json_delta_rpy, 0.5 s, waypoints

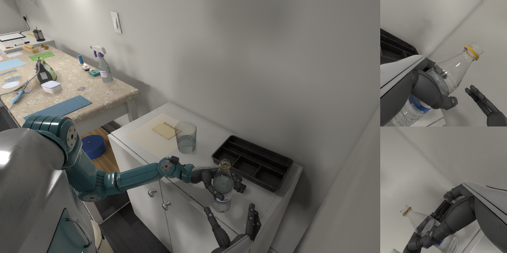R 522 138 142, 0 100 0, 100 0 0, 96, tips 15 -12 123, 21 106 124, 4 106 125. L 538 219 112, 50 -87 0, -87 -50 0, 50, tips 16 -14 124, 21 -79 125, 4 -78 125. Camera 426 -170 655, 0 80 -60, 100 -3 -3

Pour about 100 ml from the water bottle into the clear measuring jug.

{"right": {"position": {"x": 0.2, "y": -0.1, "z": -0.2}, "rotation": {"roll": 0.0, "pitch": -0.1, "yaw": 0.0}}, "left": {"position": {"x": -0.3, "y": 0.8, "z": -0.1}, "rotation": {"roll": 0.1, "pitch": 0.0, "yaw": 0.0}, "grip": 0.44, "thumb": {"thumb_x": 0.0, "thumb_y": 0.6, "thumb_z": 0.0}, "index": {"index_x": 0.0, "index_y": 7.9, "index_z": 0.0}, "middle": {"middle_x": 0.0, "middle_y": 9.5, "middle_z": 0.0}}}
